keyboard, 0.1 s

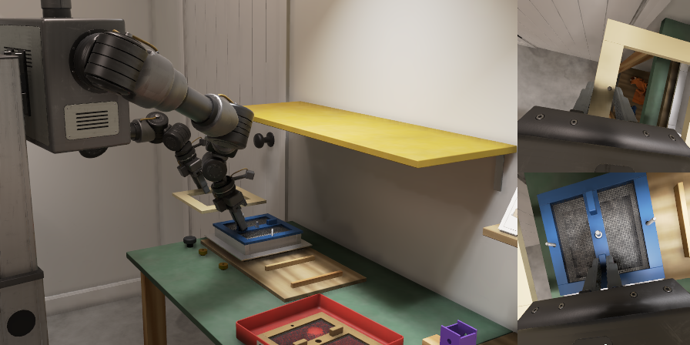R -52 608 1808, 36 91 21, 51 -1 -86, 11. L -191 579 2112, 38 90 23, 51 1 -86, 36. Base. Camera 1456, 0 24 97, 100 0 0

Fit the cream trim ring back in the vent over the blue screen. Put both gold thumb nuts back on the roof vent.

R> z33 L> x36
